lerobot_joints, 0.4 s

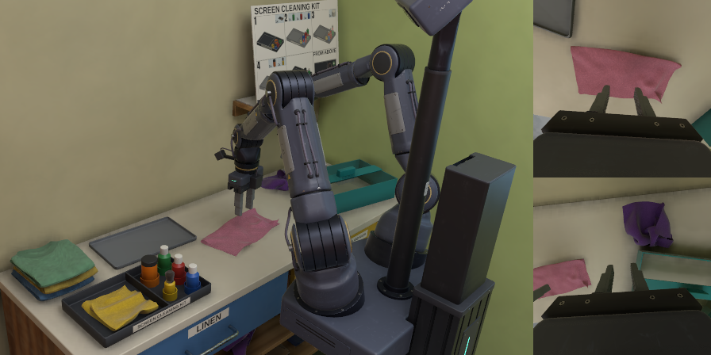R joints -24 30 -31 90 -6 50 0, 540 -239 166, 21 0 -98, 0 -100 0, 30. L joints -41 48 -23 91 -2 51 36, 473 18 84, 0 0 -100, 19 -98 0, 44. Torso joints 502. Base. Camera -549 1070 854, 61 -68 -41, -72 -69 7
{"right_j1.pos": -23.9, "right_j2.pos": 30.2, "right_j3.pos": -30.5, "right_j4.pos": 90.2, "right_j5.pos": -6.1, "right_j6.pos": 50.3, "right_j7.pos": -0.2, "right_grip.pos": 27, "left_j1.pos": -41.4, "left_j2.pos": 48.2, "left_j3.pos": -23.2, "left_j4.pos": 91.1, "left_j5.pos": -1.6, "left_j6.pos": 51.5, "left_j7.pos": 36.2, "left_grip.pos": 40, "t1.pos": 502.0, "forward.pos": 0.0, "left.pos": 0.0, "turn_left.pos": 0.0}

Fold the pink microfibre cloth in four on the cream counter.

{"right_j1.pos": -23.9, "right_j2.pos": 30.2, "right_j3.pos": -30.5, "right_j4.pos": 90.2, "right_j5.pos": -6.1, "right_j6.pos": 50.3, "right_j7.pos": -0.2, "right_grip.pos": 27, "left_j1.pos": -38.3, "left_j2.pos": 53.8, "left_j3.pos": -21.3, "left_j4.pos": 91.6, "left_j5.pos": -1.8, "left_j6.pos": 44.8, "left_j7.pos": 32.9, "left_grip.pos": 39, "t1.pos": 502.0, "forward.pos": -0.1, "left.pos": 0.0, "turn_left.pos": 0.0}
